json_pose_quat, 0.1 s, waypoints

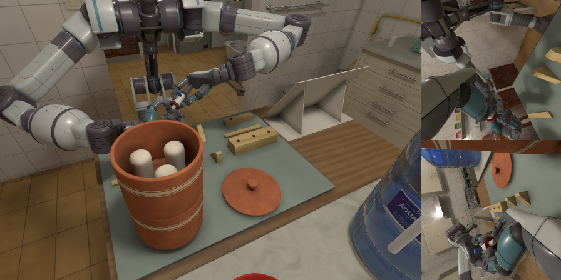R 562 -13 231, -56 73 39, 37 65 -67, 17, tips 25 31 134, 26 82 135, 9 55 81. L 540 11 230, 40 -83 -40, 90 43 0, 0, tips 25 -48 152, 31 -63 154, 6 -70 154. Base. Camera 1247 -149 656, -71 28 -64, 35 94 2
{"right": {"position": [0.562, -0.013, 0.231], "rotation": [0.833, -0.418, -0.360, -0.043], "gripper": 0.017, "thumb": [0.025, 0.031, 0.134], "index": [0.026, 0.082, 0.135], "middle": [0.009, 0.055, 0.081]}, "left": {"position": [0.540, 0.011, 0.230], "rotation": [0.463, 0.446, 0.708, -0.291], "gripper": 0.000, "thumb": [0.025, -0.048, 0.152], "index": [0.031, -0.063, 0.154], "middle": [0.006, -0.070, 0.154]}, "base": [0.000, 0.000, 0.000]}

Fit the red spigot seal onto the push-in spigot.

{"right": {"position": [0.560, -0.012, 0.232], "gripper": 0.002, "thumb": [0.024, 0.034, 0.132], "index": [0.027, 0.077, 0.134]}, "left": {"position": [0.539, 0.011, 0.230], "rotation": [0.461, 0.444, 0.713, -0.289], "thumb": [0.024, -0.068, 0.144], "index": [0.029, -0.049, 0.148], "middle": [0.007, -0.064, 0.151]}}
